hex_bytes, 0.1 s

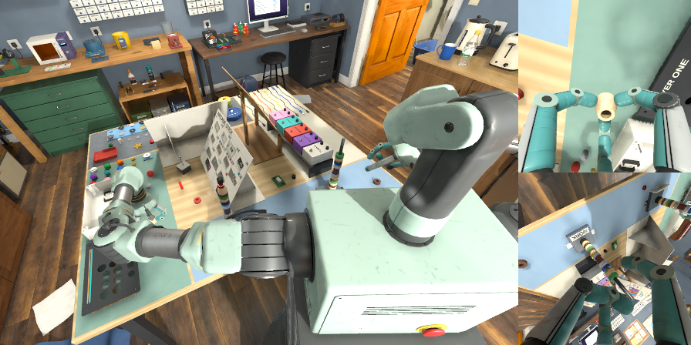R 363 587 612, -60 76 27, -69 -65 31, 50, tips 0 28 102, 31 18 147, -31 18 147. L -466 790 557, -1 100 0, -33 0 -94, 26, tips 0 23 132, 18 -10 132, -17 -10 131. Base. Camera 857, -4 70 71, 100 5 0

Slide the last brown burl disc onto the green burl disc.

800800800800800800A528008008008008008008008008007FD80B7EF800800800EBD800800800800800800800800800800800800
